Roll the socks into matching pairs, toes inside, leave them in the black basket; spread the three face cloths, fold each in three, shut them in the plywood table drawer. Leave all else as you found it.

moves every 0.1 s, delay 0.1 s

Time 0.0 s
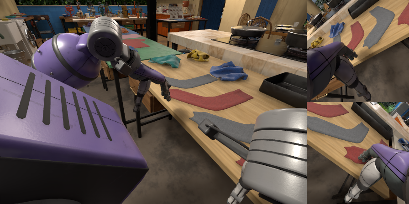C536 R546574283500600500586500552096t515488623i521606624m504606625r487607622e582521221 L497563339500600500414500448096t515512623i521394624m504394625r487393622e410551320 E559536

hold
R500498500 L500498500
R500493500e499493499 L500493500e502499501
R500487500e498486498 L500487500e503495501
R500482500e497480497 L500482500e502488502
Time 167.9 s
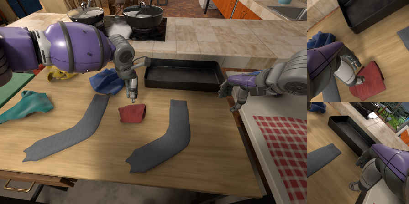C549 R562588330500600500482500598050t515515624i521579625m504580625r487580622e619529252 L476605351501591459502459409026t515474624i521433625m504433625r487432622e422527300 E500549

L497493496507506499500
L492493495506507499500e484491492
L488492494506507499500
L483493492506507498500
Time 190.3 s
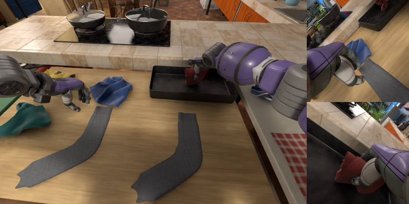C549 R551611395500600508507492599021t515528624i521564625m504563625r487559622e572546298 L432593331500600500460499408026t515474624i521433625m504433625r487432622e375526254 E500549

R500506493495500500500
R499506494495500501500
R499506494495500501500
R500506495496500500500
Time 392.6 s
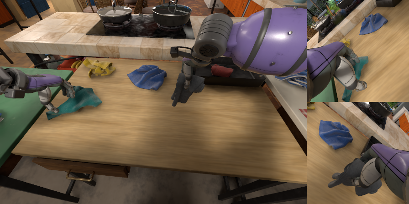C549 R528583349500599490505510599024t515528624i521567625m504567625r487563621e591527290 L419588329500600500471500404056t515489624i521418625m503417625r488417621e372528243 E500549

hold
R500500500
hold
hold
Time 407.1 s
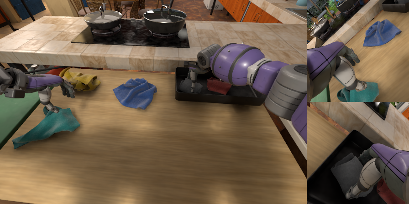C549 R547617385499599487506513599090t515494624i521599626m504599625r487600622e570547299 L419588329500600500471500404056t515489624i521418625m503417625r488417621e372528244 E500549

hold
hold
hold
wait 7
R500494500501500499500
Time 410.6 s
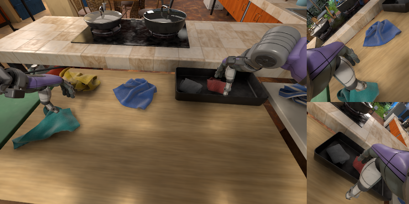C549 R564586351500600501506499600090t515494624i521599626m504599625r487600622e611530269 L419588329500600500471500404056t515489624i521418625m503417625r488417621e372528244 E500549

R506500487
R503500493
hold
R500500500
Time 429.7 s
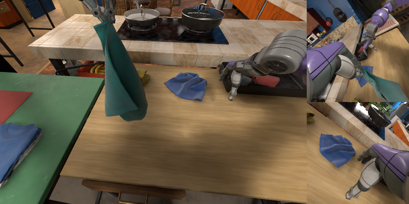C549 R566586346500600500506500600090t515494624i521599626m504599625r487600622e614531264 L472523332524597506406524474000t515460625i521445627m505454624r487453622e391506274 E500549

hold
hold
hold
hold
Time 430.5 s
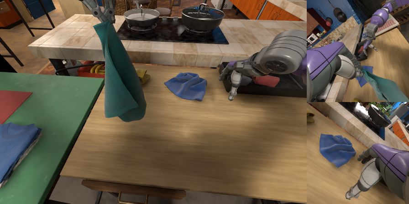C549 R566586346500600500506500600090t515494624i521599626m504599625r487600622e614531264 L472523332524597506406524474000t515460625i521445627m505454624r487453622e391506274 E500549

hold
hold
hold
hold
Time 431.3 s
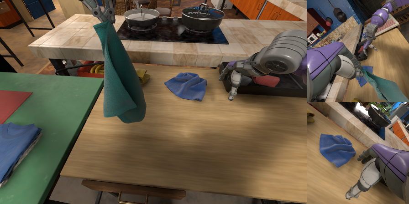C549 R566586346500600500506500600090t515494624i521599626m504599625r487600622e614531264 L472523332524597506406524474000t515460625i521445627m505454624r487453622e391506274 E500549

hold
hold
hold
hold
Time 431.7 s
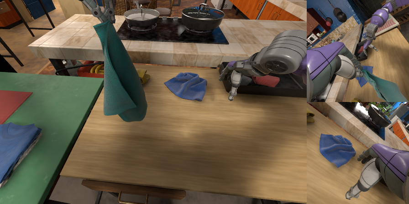C549 R566586346500600500506500600090t515494624i521599626m504599625r487600622e614531264 L472523332524597506406524474000t515460625i521445627m505454624r487453622e391506274 E500549

hold
hold
hold
hold
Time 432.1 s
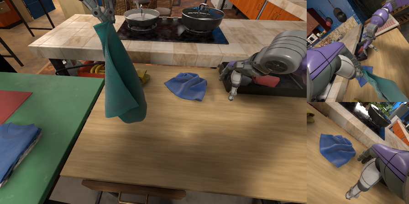C549 R566586346500600500506500600090t515494624i521599626m504599625r487600622e614531264 L472523332524597506406524474000t515460625i521445627m505454624r487453622e391506274 E500549

hold
hold
hold
hold
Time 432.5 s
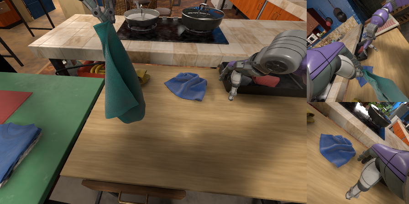C549 R566586346500600500506500600090t515494624i521599626m504599625r487600622e614531264 L472523332524597506406524474000t515460625i521445627m505454624r487453622e391506274 E500549

hold
hold
hold
hold
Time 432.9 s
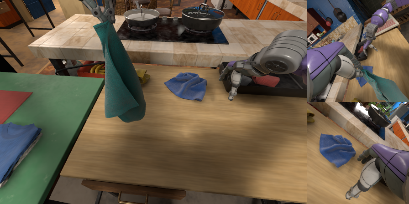C549 R566586346500600500506500600090t515494624i521599626m504599625r487600622e614531264 L472523332524597506406524474000t515460625i521445627m505454624r487453622e391506274 E500549

hold
hold
hold
hold
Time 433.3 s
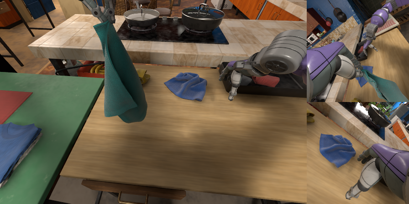C549 R566586346500600500506500600090t515494624i521599626m504599625r487600622e614531264 L472523332524597506406524474000t515460625i521445627m505454624r487453622e391506274 E500549

hold
hold
hold
hold
hold
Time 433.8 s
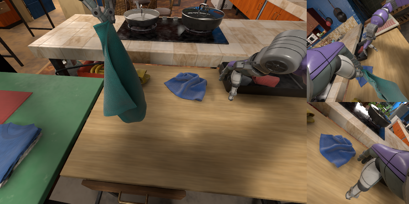C549 R566586346500600500506500600090t515494624i521599626m504599625r487600622e614531264 L472523332524597506406524474000t515460625i521445627m505454624r487453622e391506274 E500549

hold
hold
hold
hold
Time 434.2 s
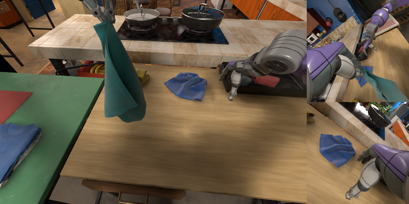C549 R566586346500600500506500600090t515494624i521599626m504599625r487600622e614531264 L472523332524597506406524474000t515460625i521445627m505454624r487453622e391506274 E500549

hold
hold
hold
hold
R498499498500500503500t500504500i500498500m500496500r500497500
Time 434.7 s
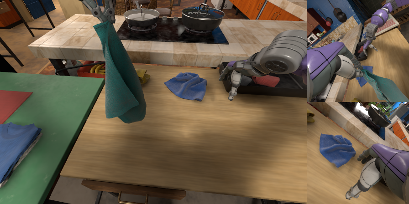C549 R566586346500600500506500600090t515494624i521599626m504599625r487600622e614531264 L472523332524597506406524474000t515460625i521445627m505454624r487453622e391506274 E500549

R495497496500500506500t500509500i500492500m500491500r500492500
R493496495500499508500t500512500i500490500m500488500r500488500
R493497494500499509500t500511500i500490499m500488500r500488500
R492497494500499510500t500511500i500490499m500489500r500488500
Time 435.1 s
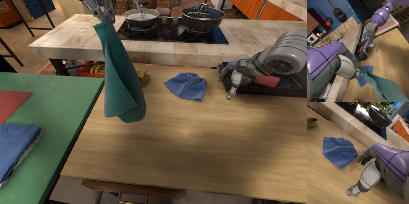C549 R564585345493600500505500600074t515503624i521592626m504591625r487592622e615531262 L472523332524597506406524474000t515460625i521445627m505454624r487453622e391506274 E500549

R490496494501499511500t500504500i500491500m500495500r500495500
R489495493501500511500t500503500m500496500r500496500
R487496493500500512500t500499500i500499500m500499500r500498500
R486496492500499513500t500504500i500498500m500498500
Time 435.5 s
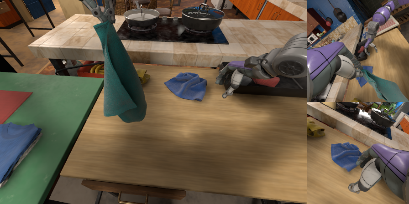C549 R559583342477597501504500600055t515511625i521580625m504581625r487582622e616531258 L472523332524597506406524474000t515460625i521445627m505454624r487453622e391506274 E500549

R485496492500499513500t500501500i500499500
R484496492500499514500t500503500i500498500
R482497492500499514500t500508499i500495499m500497499
R481497492501499514500t500501500i500501500m499500500
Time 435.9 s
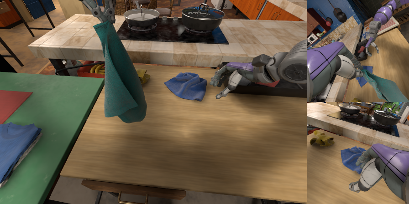C549 R551581338458591501503501600051t515513625i521579625m504579625r487580622e618532254 L472523332524597506406524474000t515460625i521445627m505454624r487453622e391506274 E500549

R480497491501499515500i500502500m500501500
R480497491500499515500
R478498491500499515500
R477498492500499515500
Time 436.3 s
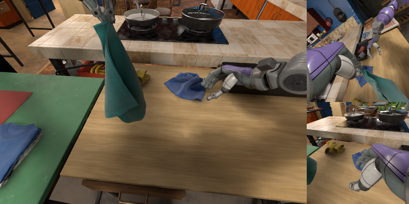C549 R542579335439579501501500600050t515515624i521579625m504579625r487580622e619534252 L472523332524597506406524474000t515460625i521445627m505454624r487453622e391506274 E500549

R477499492500499514500
R476499492500499514500
R475499492500500515500
R475499492500500514500
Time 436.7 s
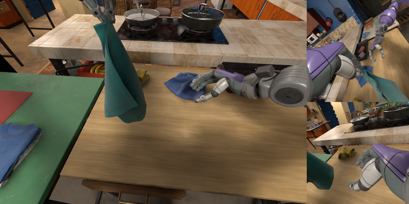C549 R531578331424564500500500600050t515514625i521579625m504580625r487580622e618536252 L472523332524597506406524474000t515460625i521445627m505454624r487453622e391506274 E500549

R474500492500500514500
R474500493500500513500
R474500493500500512500
R475500493500500512500
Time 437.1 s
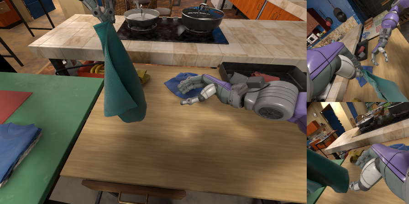C549 R519577328412547500500500600050t515514625i521579625m504580625r487580622e617543254 L472523332524597506406524474000t515460625i521445627m505454624r487453622e391506274 E500549

R475501494500500511500
R477500495500500510500
R479500495500501510500
R482500496500501509500e486535494
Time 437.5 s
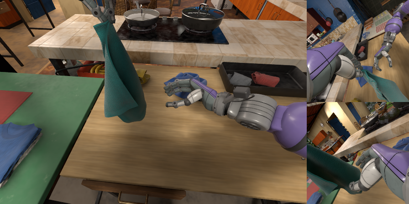C549 R508577325405532499499500600050t515514625i521579625m504580625r487580622e612556255 L472523332524597506406524474000t515460625i521445627m505454624r487453622e391506274 E500549

R484501497500500507500e486531495
R491501498e491517497
Re497506498
R500499500500500501500
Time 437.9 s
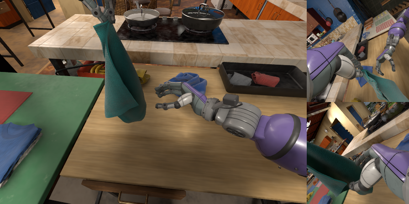C549 R502577324403523500500500600050t515514625i521579625m504580625r487580622e607568253 L472523332524597506406524474000t515460625i521445627m505454624r487453622e391506274 E500549

hold
hold
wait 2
R497501498t500503500i500497500m500498500r500497500
R493502496500498500500t500505500i500495500m500495500r500495500
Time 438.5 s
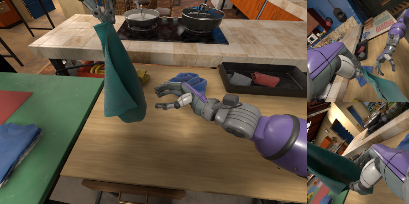C549 R502576324402522500500500600050t515514625i521579625m504580625r487580622e607568253 L472524332524597506406524474000t515460625i521445627m505454624r487453622e391506274 E500549

R490502495500497500500
R489501495501497500500i500499500m500499500
R487502494500497500500t500508499i500496500m500499500
R487502494500497500500t500502500i500499500
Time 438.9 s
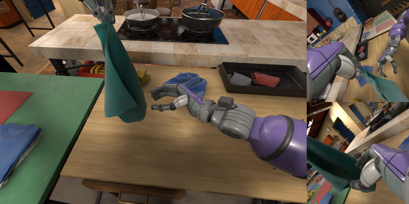C549 R498577322402522497496500600041t515519625i521575625m504575625r487576622e606570255 L472524332524597506406524474000t515460625i521445627m505454624r487453622e391506274 E500549

R486501495500497500500t500499500
R485502496500496499500
R484502497
R484502498500497500500
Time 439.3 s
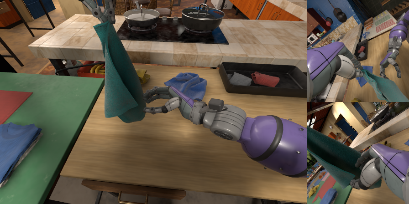C549 R491578319403522492491500600039t515521624i521574625m504575625r487575622e603572258 L472524332523597506406524474000t515460625i521445627m505454624r487453622e391506274 E500549

R485502499
R485501499500498500500
R486502499500498500500
R487502500500498500500
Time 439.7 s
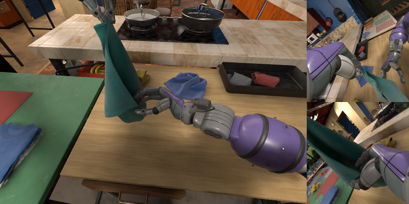C549 R485579318403522488488500599039t515520624i521574625m504575625r487575622e598575261 L472524332523597506406524474000t515460625i521445627m505454624r487453622e391506274 E500549

R489501500
R492500500500499500500
R495500500
hold
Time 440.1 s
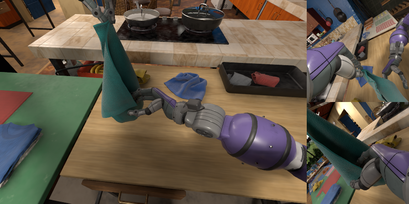C549 R480579318403522486486500599039t515520624i521574625m504575625r487575622e594577264 L472524332523597506406524474000t515460625i521445627m505454624r487453622e391506274 E500549

R500501500
hold
hold
hold
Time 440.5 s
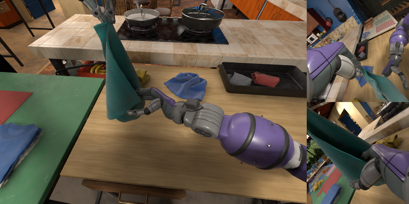C549 R479579318403522486485500599039t515520624i521574625m504575625r487575622e594577264 L472524332524597506406524474000t515460625i521445627m505454624r487453622e391506274 E500549

hold
hold
Rt500502500i500498500m500498500r500497500
Rt500505500i500495500m500496500r500495500
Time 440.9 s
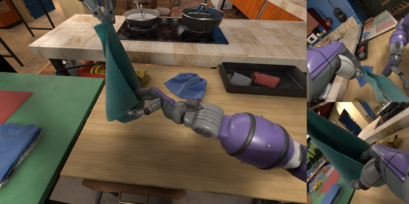C549 R479579318403522486485500599039t515520624i521574625m504575625r487575622e594577264 L472524332524597506406524474000t515460625i521445627m505454624r487453622e391506274 E500549

Rm500496500r500494500
Rt500504500i500495500m500496500r500494500
Rt500504500i500495500m500496500r500494500
Rt500504500i500495500m500496500r500494500
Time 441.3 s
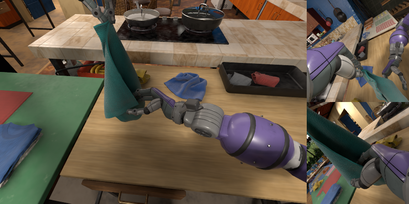C549 R479579318403522486485500599030t515525624i521569625m504570625r487569622e594577264 L472524332524597506406524474000t515460625i521445627m505454624r487453622e391506274 E500549

Rt500504500i500495500m500496500r500494500
Rt500504500i500495500m500496500r500494500
Rt500504500i500495500m500496500r500494500
Rt500504500i500495500m500496500r500494500
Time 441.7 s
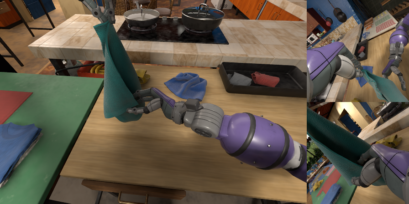C549 R479579318403522486485500599020t515529624i521562625m504565625r487561622e594577264 L472524332524597506406524474000t515460625i521445627m505454624r487453622e391506274 E500549

Rt500505500i500495500m500496500r500494500
Rt500505500i500495500m500496500r500494500
Rt500505500i500495500m500496500r500494500
Rt500505500i500495500m500495500r500494499
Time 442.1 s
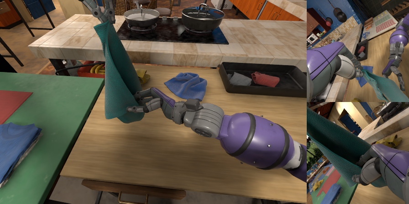C549 R479579318403522486485500599008t515535624i521556626m504560625r487554622e594577264 L472524332524597506406524474000t515460625i521445627m505454624r487453622e391506274 E500549

Rt500505500i500494500m500495500r500495499
Rt500506500i500494499m500495500
Rt500507499i500493498m500495500
Rt500509499m500495500
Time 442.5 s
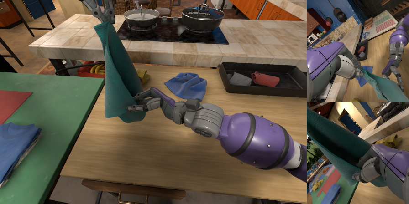C549 R479579318403522486485500599001t515537626i521553626m504554625r487547621e594577264 L472524332524597506406524474000t515460625i521445627m505454624r487453622e391506274 E500549

Rt500504499i499496499m500495500
Rt500506498m500498499
Rt501514495i499491497m500496498
Rt502523492i499487495m500495497
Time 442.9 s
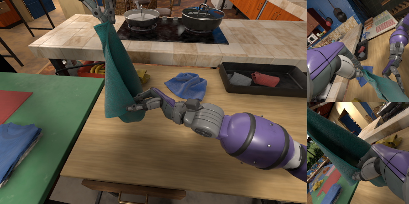C549 R479579318403522486485500599000t515537626i521552626m504551626r487547621e594577264 L472524332524597506406524474000t515460625i521445627m505454624r487453622e391506274 E500549

Rt503529488i498484493m500493496
Rt502528489
hold
Ri495485494
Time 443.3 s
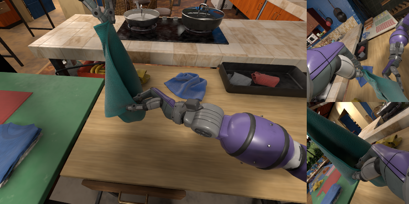C549 R479579318403522486485500599000t516539626i524550626m503550625r487547621e594577264 L472524332524597506406524474000t515460625i521445627m505454624r487453622e391506274 E500549

Rt501527489
hold
hold
hold
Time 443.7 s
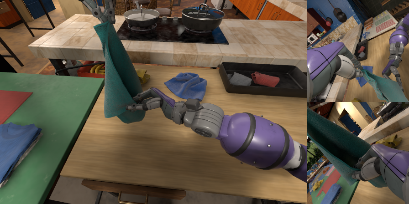C549 R479579318403522486485500599000t517540626i526550626m503549625r487547621e594577264 L472524332524597506406524474000t515460625i521445627m505454624r487453622e391506274 E500549

hold
hold
hold
hold
hold
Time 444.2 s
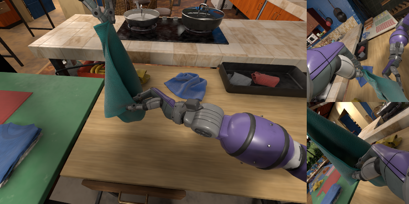C549 R479579318403522486485500599000t517540626i526550626m503549625r487547621e594577264 L472524332524597506406524474000t515460625i521445627m505454624r487453622e391506274 E500549

hold
hold
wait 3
R506496502500500498500 L496501502
R511492505501501495500 L493501503501500501500
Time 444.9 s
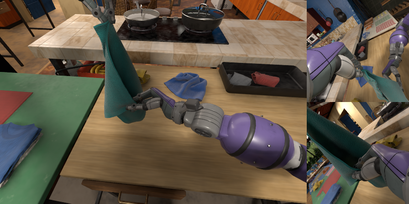C549 R480579318404522486485500599000t517540626i526550626m503549625r487547621e594577264 L472524332523597506406524474000t515460625i521445627m505454624r487453622e391506274 E500549

R514490507501501493500 L491502504502500501500
R515489508501501493500 L490502505502500501500
R517488510501501492500 L489503506502500502500
R518487511501501491500 L489503507502500502500
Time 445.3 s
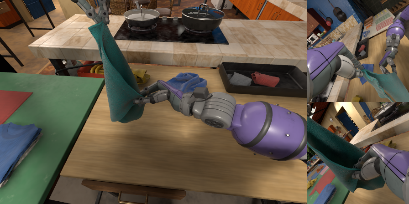C549 R486575322406532488487500599000t517540626i526550626m503549625r487547621e599570266 L468525335522597509406524475000t515460625i521445627m505454624r487453622e390507274 E500549

R517486511501500490500 L489504508502500502500
R517484512502501489500 L488504509502499502500
R516484514502501489500 L488505510502499502500
R515484515501501489500 L488505510503500502500e499501499
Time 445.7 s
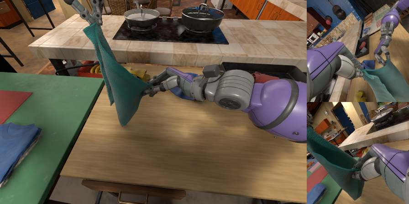C549 R494569327412546490489500599000t517540626i526550626m503549625r487547621e604558270 L462526338519597512406522475000t515460625i521445627m505454624r487453622e389508273 E500549

R513483516501501489500 L488506511503500502500e499499498
R511482515501502488500 L489506511502499502500
R510481516501502488500 L490507512502499502500
R509480517501502488500 L489508513502499502500
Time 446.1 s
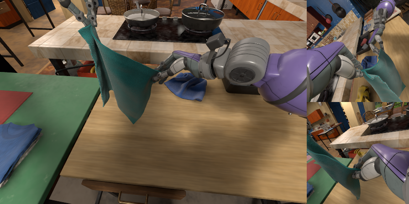C549 R500562334421561493491500600000t517540626i526550626m503549625r487547621e604548274 L457529343516597515405520475000t515460625i521445627m505454624r487453622e389509273 E500549

R508479517501503488500 L490509513502499502500
R507479517501503489500 L490509513503498502500
R506479517501502489500 L491509514503498503500
R505480518501503488500 L491509515
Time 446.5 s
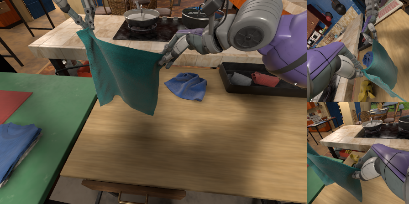C549 R504553342434575496495500600000t517540625i526550626m503549625r487547621e600538282 L452534350512597520405517473000t515460625i521445627m505454624r487453622e390510275 E500549

R504482519501503488500 L493509516502499502500
R503484520500502489500 L494509517503498502500
R501487520500502490500 L495509517502498502500
R500489520501503490500 L496508517502499502500
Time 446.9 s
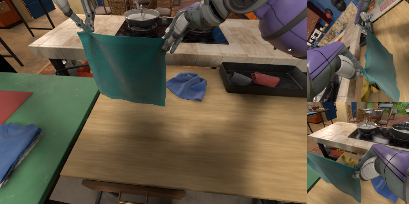C549 R506546350446584498498501600000t517540625i526551626m503549625r487547621e594532287 L449537357509597522405516472000t515460625i521445627m505454624r487453622e391512277 E500549

R499492521501504491500 L497507519502499503500
R499494523500504492500 L498507520502499503500e512498512
R499495524500504492500 L499506521502500503500e514496512
R500496523500504493500 L499505521502500503500
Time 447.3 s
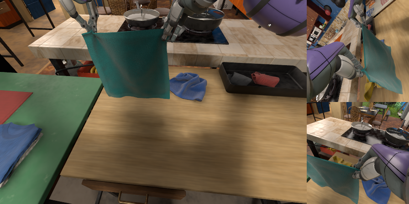C549 R506544360458591501503500600000t517540625i526551626m503549625r487547621e586526293 L448541365506597525405513471000t515460625i521445627m505454624r487453622e396512282 E500549

R499497521500503494500 L499505520501499503500
R499498518500502496500 L500504517501499502500
R500498511501502498500 L500502510
R501499503501501499500
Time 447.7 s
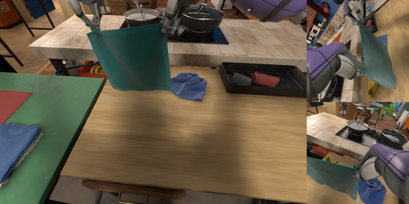C549 R506542369466594502508500600000t517540625i526551626m503549625r487547621e577522297 L448542373502596526405510471000t515460625i521445627m505454624r487453622e403512288 E500549

hold
R500500499
hold
hold
